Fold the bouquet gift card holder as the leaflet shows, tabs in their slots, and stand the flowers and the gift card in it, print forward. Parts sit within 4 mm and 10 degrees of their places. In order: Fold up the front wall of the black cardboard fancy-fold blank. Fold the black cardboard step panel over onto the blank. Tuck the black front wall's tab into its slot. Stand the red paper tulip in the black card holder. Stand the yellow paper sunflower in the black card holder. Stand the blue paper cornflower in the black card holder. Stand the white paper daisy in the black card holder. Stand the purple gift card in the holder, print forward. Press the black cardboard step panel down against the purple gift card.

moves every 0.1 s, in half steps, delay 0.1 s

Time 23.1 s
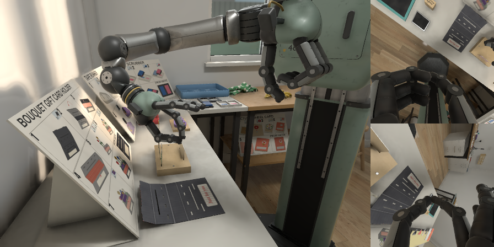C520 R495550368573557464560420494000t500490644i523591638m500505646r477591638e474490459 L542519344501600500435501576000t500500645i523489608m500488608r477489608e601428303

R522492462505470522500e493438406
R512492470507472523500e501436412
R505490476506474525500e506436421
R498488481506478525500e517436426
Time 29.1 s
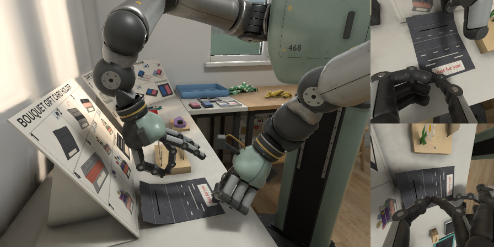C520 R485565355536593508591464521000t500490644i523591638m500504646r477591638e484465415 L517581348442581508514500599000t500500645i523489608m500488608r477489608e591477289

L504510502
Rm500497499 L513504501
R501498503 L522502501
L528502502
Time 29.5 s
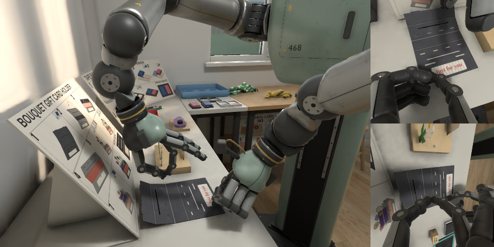C520 R485565355536593508590463521000t500490644i523591638m500504646r477591638e484465414 L518582348442581508513500599000t500500644i523489608m500488608r477489608e591478288

L528500502
L526500501t500501501
Rt500503499 L527500504
R502498501 L525500503
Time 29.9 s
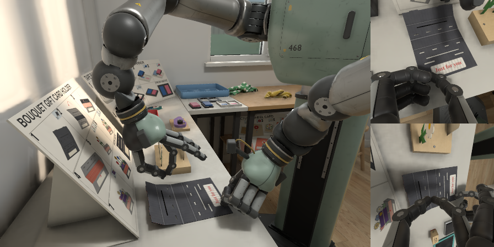C520 R485565355536593508590463521000t500490644i523591638m500504646r477591638e484465414 L523582348442581508514500599000t500499644i523489608m500488608r477489608e594478286

L527500504t500501501
L526500501
L525500503t500501501
L517502501
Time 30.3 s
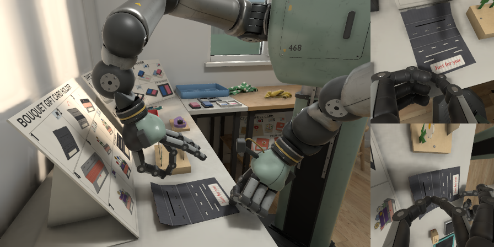C520 R485565355536593508590463521000t500490644i523591638m500505646r477591638e484465414 L528582348442581508514500599000t500499645i523489608m500488608r477489608e597478285

Lt500502501
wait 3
Lt500502502
Rt500502499
hold
Lt500503501
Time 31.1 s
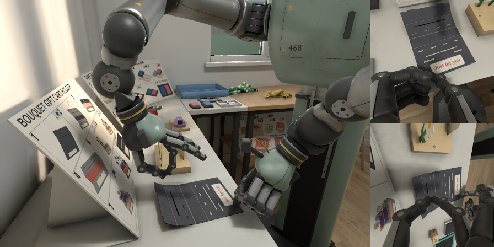C520 R485565355536593508590463521000t500490644i523591638m500505646r477591638e484465414 L529582349442581508514500599000t500499645i523489608m500488608r477489608e597478285

L502502501
R500500500
R491508496502498496500 L502506501
R483518490502496492500 L504508502
R477524487502496490500 Lt500503502
R477526487502496490500 Lt500504502
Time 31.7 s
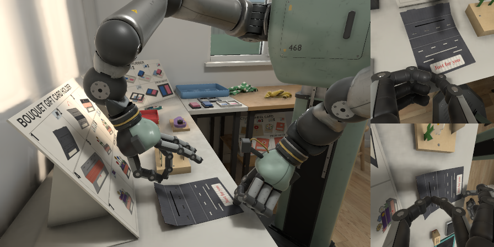C520 R482569353541591510588458522000t500490644i523591638m500505646r477591638e487469407 L529582349442581508514500599000t500499644i523489608m500488608r477489608e597479285

R479524488502496492500
R481522489503496493500
R488512492502496496500e532538455
Lt500505503
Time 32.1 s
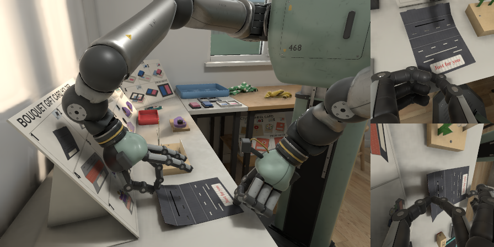C520 R478573350545588513585453524000t500490644i523591638m500505646r477591638e494477396 L529582349442581508514500599000t500499644i523489608m500488608r477489608e597479285

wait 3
Lt500505503
hold
hold
L501500503498494499500
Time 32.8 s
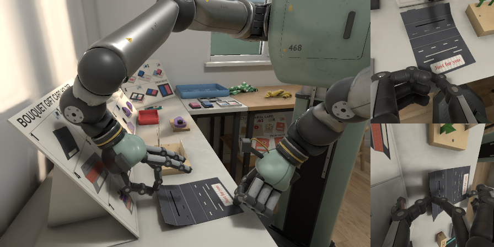C520 R478573350545588513585453525000t500490644i523591638m500505646r477591638e494477396 L529582349442581508513500599000t500499645i523489608m500488608r477489608e598479284

L499496502498490499500t500505503
L493496501500492500500t500505503
L489498499
L491502500t500502501
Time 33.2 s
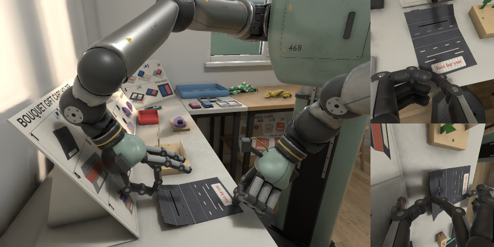C520 R478573350545588513585453525000t500490644i523591638m500505646r477591638e494477396 L528582348441581505508500600000t500503647i523489608m500488608r477489608e595479286

L496506500
L497510501
L500514500t500501500
L499514497499500497500t500501500
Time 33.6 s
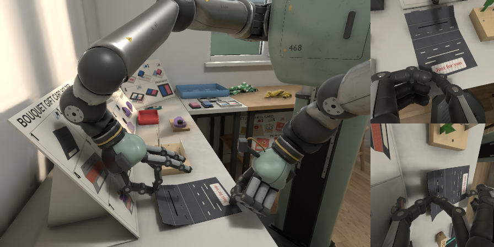C520 R478573350545588513585453525000t500490644i523591638m500505646r477591638e494477396 L527582349441580505508500600000t500501646i523489608m500488608r477489608e595479286

L500512496t500501501
hold
hold
hold
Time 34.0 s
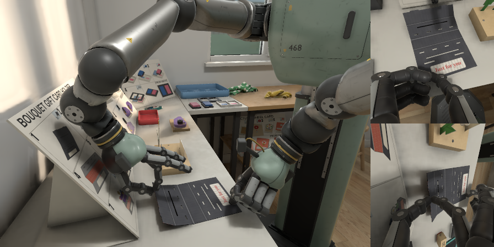C520 R478573350545588513585453525000t500490644i523591638m500505646r477591638e494478396 L527582349441581505509500600000t500501645i523489608m500488608r477489608e595479286

R501510503499500506500 Lt500501502
R500518504497500512500
R500516504496502509500
R501510503
